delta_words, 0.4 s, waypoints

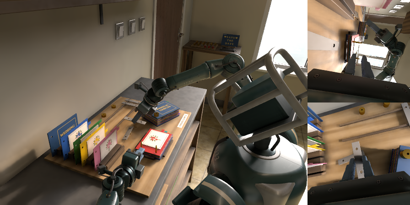R -58 544 869, -48 85 20, 38 0 93, 21. L -26 554 644, 33 15 93, 15 -98 11, 16. Base. Camera 625, 2 47 88, 100 -4 0

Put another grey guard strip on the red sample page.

R right 53 up 17 near 128 tipaway 0 close 21 L left 43 up 17 near 77 tipaway 12 cw 4 tipleft 22 B500500500
